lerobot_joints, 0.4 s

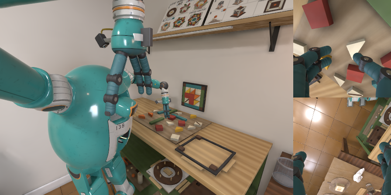R joints 122 84 -71 112 127 -108 -29, 327 -250 451, 0 0 -100, 0 100 0, 126, tips 0 -75 146, 12 74 147, -12 74 147. L joints -42 70 35 123 -92 69 109, 230 473 90, 23 -22 -95, -19 94 -27, 38, tips 0 28 146, 12 -27 147, -12 -27 147. Torso joints 482. Base. Camera 472 -506 534, -38 88 -28, 92 39 0
{"right_j1.pos": 122.2, "right_j2.pos": 84.4, "right_j3.pos": -71.4, "right_j4.pos": 111.7, "right_j5.pos": 127.4, "right_j6.pos": -108.4, "right_j7.pos": -28.7, "right_grip.pos": 100, "right_thumb_x.pos": 0.0, "right_thumb_y.pos": -74.9, "right_thumb_z.pos": 145.6, "right_index_x.pos": 11.5, "right_index_y.pos": 73.6, "right_index_z.pos": 146.7, "right_middle_x.pos": -11.5, "right_middle_y.pos": 73.6, "right_middle_z.pos": 146.7, "left_j1.pos": -41.7, "left_j2.pos": 69.6, "left_j3.pos": 35.1, "left_j4.pos": 122.6, "left_j5.pos": -92.3, "left_j6.pos": 68.9, "left_j7.pos": 108.5, "left_grip.pos": 30, "left_thumb_x.pos": 0.0, "left_thumb_y.pos": 28.3, "left_thumb_z.pos": 145.5, "left_index_x.pos": 11.5, "left_index_y.pos": -26.9, "left_index_z.pos": 146.7, "left_middle_x.pos": -11.5, "left_middle_y.pos": -26.9, "left_middle_z.pos": 147.0, "t1.pos": 482.2, "forward.pos": 0.0, "left.pos": 0.0, "turn_left.pos": 0.0}

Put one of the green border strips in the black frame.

{"right_j1.pos": 122.2, "right_j2.pos": 84.3, "right_j3.pos": -71.4, "right_j4.pos": 111.7, "right_j5.pos": 127.4, "right_j6.pos": -108.4, "right_j7.pos": -28.6, "right_grip.pos": 100, "right_thumb_x.pos": 0.0, "right_thumb_y.pos": -74.9, "right_thumb_z.pos": 145.6, "right_index_x.pos": 11.5, "right_index_y.pos": 73.6, "right_index_z.pos": 146.8, "right_middle_x.pos": -11.5, "right_middle_y.pos": 73.6, "right_middle_z.pos": 146.8, "left_j1.pos": -48.2, "left_j2.pos": 63.9, "left_j3.pos": 39.9, "left_j4.pos": 128.3, "left_j5.pos": -102.6, "left_j6.pos": 79.9, "left_j7.pos": 149.2, "left_grip.pos": 30, "left_thumb_x.pos": 0.0, "left_thumb_y.pos": 28.3, "left_thumb_z.pos": 145.5, "left_index_x.pos": 11.5, "left_index_y.pos": -27.0, "left_index_z.pos": 146.6, "left_middle_x.pos": -11.5, "left_middle_y.pos": -27.0, "left_middle_z.pos": 147.0, "t1.pos": 482.3, "forward.pos": -0.1, "left.pos": -0.1, "turn_left.pos": 0.0}
